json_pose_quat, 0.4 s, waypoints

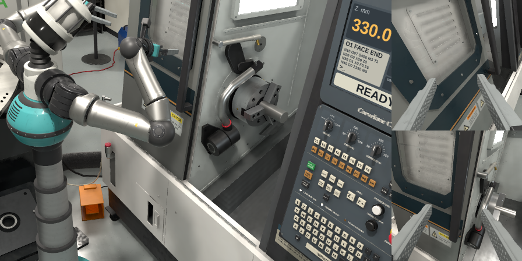R 405 -126 1428, 86 43 -29, 44 -90 -3, 80. L 454 334 1399, 67 -70 -24, -74 -65 -18, 66. Camera -463 -1318 1965, 57 65 -50, 78 -62 8
{"right": {"position": [0.405, -0.126, 1.428], "rotation": [0.145, -0.783, -0.174, -0.580], "gripper": 0.080}, "left": {"position": [0.454, 0.334, 1.399], "rotation": [0.191, 0.691, -0.375, 0.587], "gripper": 0.066}}

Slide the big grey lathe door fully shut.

{"right": {"position": [0.451, -0.088, 1.379], "rotation": [0.079, -0.828, -0.096, -0.547]}, "left": {"position": [0.501, 0.375, 1.271], "rotation": [0.155, 0.726, -0.280, 0.609]}}
